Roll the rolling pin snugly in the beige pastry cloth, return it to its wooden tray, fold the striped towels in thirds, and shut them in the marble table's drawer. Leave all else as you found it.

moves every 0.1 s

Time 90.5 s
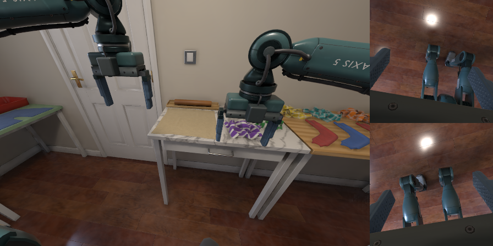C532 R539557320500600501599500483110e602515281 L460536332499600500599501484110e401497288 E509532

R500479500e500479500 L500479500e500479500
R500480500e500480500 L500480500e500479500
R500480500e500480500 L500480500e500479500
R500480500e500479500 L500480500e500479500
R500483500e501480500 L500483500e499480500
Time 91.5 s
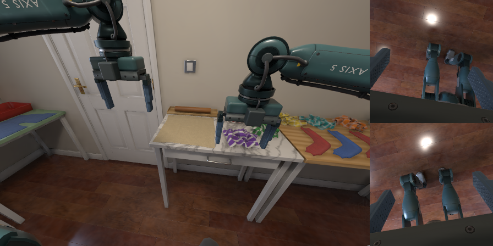C532 R539559320500600501599500483110e602515281 L460538332499600500599501484110e401497288 E509532

hold
E499507
E495529
E491558
E487580
E487581
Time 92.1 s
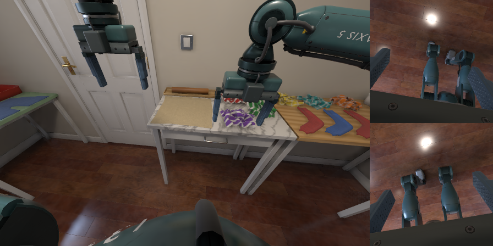C542 R536555322500600501599500486110e601511286 L457534333499600500599501487110e399493287 E508542

E490560
hold
hold
hold
hold
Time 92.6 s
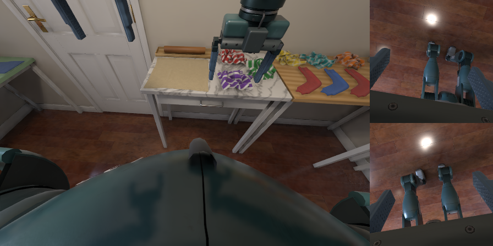C554 R533551326500600501599500490110e599507292 L453531334499600500600501490110e397489286 E506554

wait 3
B504499500
B512498500
B523497500
B534496500
B543495501
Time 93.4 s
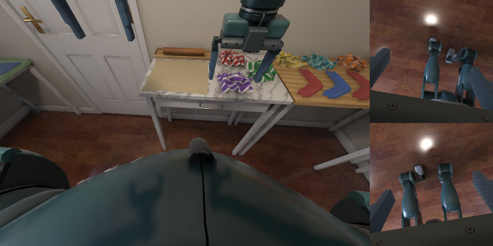C554 R533551326500600501599500490110e599507292 L453530334499600500600501490110e397489286 E506554

B551493501
B557492501
B562491500
B567491500
B569491501
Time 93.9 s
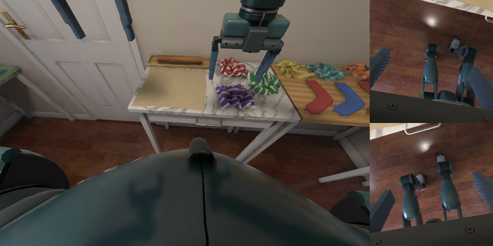C554 R533551326500600501599500490110e599507292 L453531334499600500600501490110e397489286 E506554

B569491501
B567491501
B565491500
B561492500
B555493501
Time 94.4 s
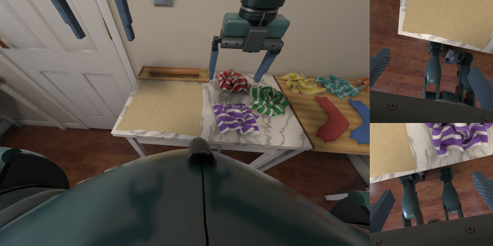C555 R533552326500600501599500490110e599507291 L453531334499600500600501490110e397489286 E506554

B547494501
B538495500
B529496500
B520497500
hold
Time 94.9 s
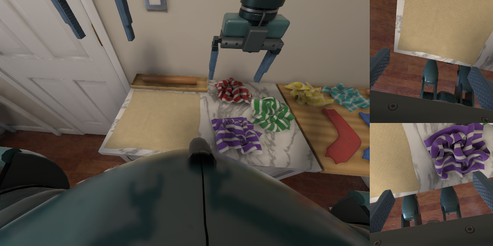C555 R533552326500600501599500490110e599507291 L453531334499600500600501490110e397489286 E506554

hold
hold
hold
hold
hold
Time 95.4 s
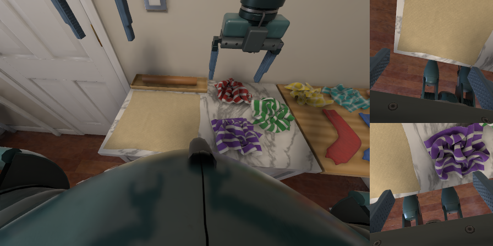C555 R533551326500600501599500490110e599507292 L453531334499600500600501490110e397489286 E506554

hold
hold
B507500500
B519500500
B528500500
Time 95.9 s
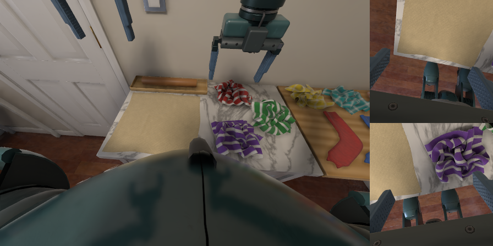C554 R533551326500600501599500490110e599507291 L453530334499600500600501490110e397489285 E506554

B526500501
B514500501
hold
hold
hold
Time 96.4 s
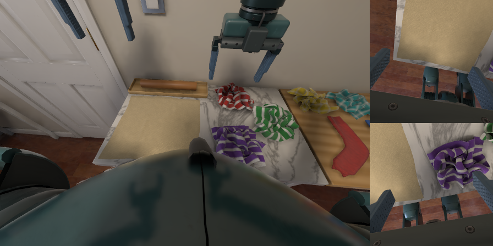C554 R533551326500600501599500490110e599507292 L453530334499600500600501490110e397489287 E506554

hold
hold
hold
L504507507501493499497
L507514516502486498495
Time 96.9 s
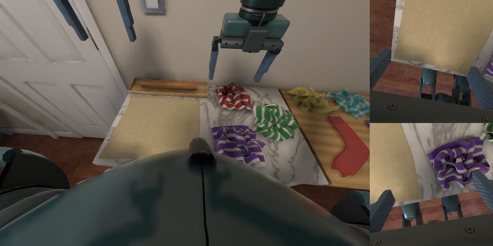C554 R533551326500600501599500490110e599507292 L454533336500600501600500497105e398489287 E506554

L509518520502483498500
L509517519502483498497
L509517518502483498500
L508516518502483498497e509500508
L508517519502483498500e510499508
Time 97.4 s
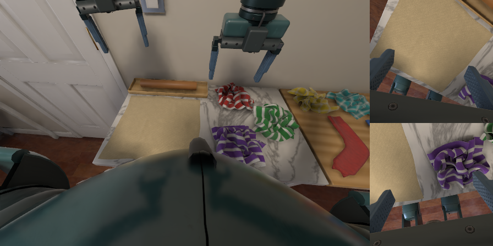C554 R533551326500600501599500490110e599507292 L459541346503600505596496528099e402490292 E506554

L509517519502483497497
L509517519502483497500
L508516519502483498500
L508516519502483498500
L509517519502483498495
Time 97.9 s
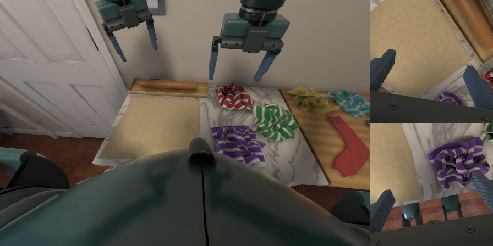C554 R533551326500600501599500490110e599507292 L463550356504599510582491556092e407492297 E506554

L508517519502483498500
L508517519503483498497
L508517518502484498500e508511512
L508516519502484497500e507515514
L508517519502483497500e509512513
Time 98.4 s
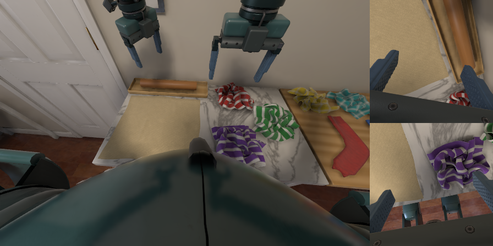C554 R533551326500600501599500490110e599507292 L467559366505599515561485578088e413496304 E506554

L509516519503483498495
L509517518502483498500
L508517518502483498497
L507517519502483498500e513511511
L507517518502484498500e511515512
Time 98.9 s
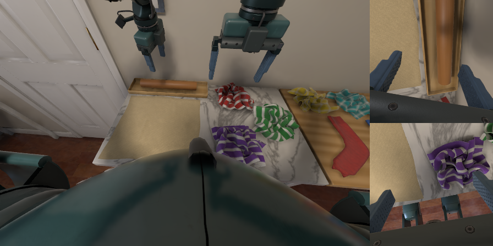C554 R533551326500600501599500490110e599507292 L472568376502598519533481592080e420501310 E506554

L506518516501487498500e510516511
L505518515501491498495
L505519514500493499500
L505519514500493499500
L505519514500493499500
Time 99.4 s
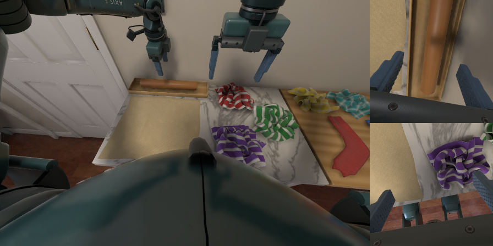C554 R533551326500600501599500490110e599507292 L474578384502598520517480596075e426508315 E506554

L504519514500493499495
L504519513500493499500
L504518512500494499500
L503511508501496499500
hold
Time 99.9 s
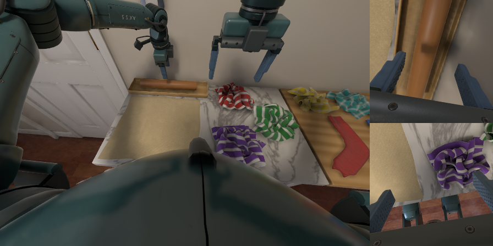C554 R533551326500600501599500490110e599507292 L476586389501598521507479598070e433515318 E506554

L500500500
hold
L500502500
L501510501
L501520501
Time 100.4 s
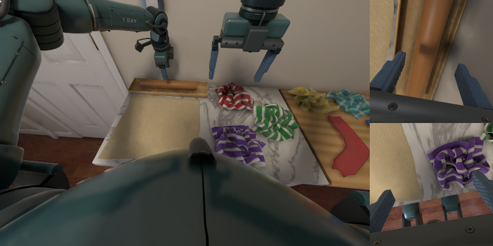C554 R533551326500600501599500490110e599507292 L476589389501598521507479598070e433516319 E506554

L501526502
L501526503499500500497
L502526503
L502525502
L501519502
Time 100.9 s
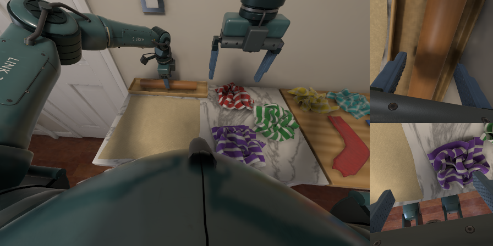C554 R533551326500600501599500490110e599507292 L477602391501598520507480598067e436524321 E506554

L500513501
L500510501
L500510501e498510500
L500510502
L500510502
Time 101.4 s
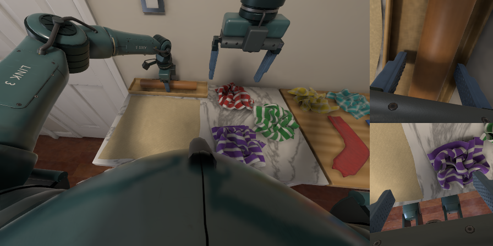C554 R533551326500600501599500490110e599507292 L477608391501598520507480598067e436530322 E506554

hold
L500502500
hold
hold
L500500500500500500492
hold
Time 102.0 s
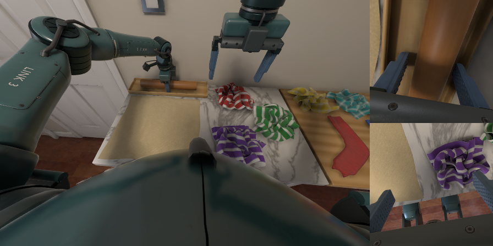C554 R533551326500600501599500490110e599507292 L477609391501598520507480598063e437531322 E506554

L500500500500500500492
L500500500500500500492
L500500500500500500492
L500500500500500500492
L500500500500500500492
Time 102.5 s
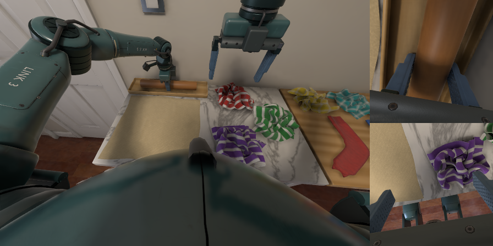C554 R533551326500600501599500490110e599507292 L477609392501598520507480598045e437531322 E506554

hold
hold
L500500500500500500492
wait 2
L500491498
L500483496
L500477496
L500477494
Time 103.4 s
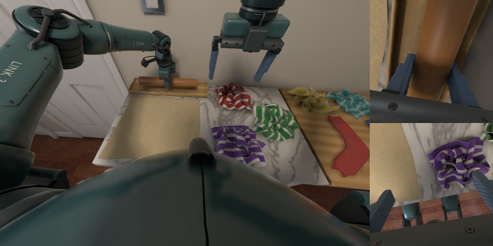C554 R533551326500600501599500490110e599507292 L477603390501598520507480598044e435527321 E506554

L499478492
L498481488
L498486480499501500500
L497490473497501500500
L496493467496501500500
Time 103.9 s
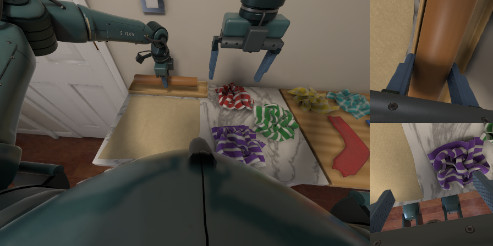C554 R533551326500600501599500490110e599507292 L476596380501598518508482598044e427519318 E506554

L495494464496500500500e481483491
L494496462496500500500e481484490
L494498461496501500500e482487490
L495501461496501500500
L495503461496500501500e482497492
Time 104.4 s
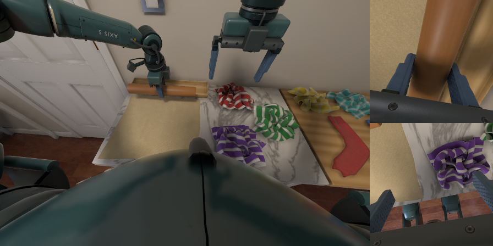C554 R533551326500600501599500490110e599507292 L473595360502599512509488599044e417511313 E506554

L495505461496500501500e481504494
L495507462497500500500
L495508465497500500500
L496509470497500500500
L498510477
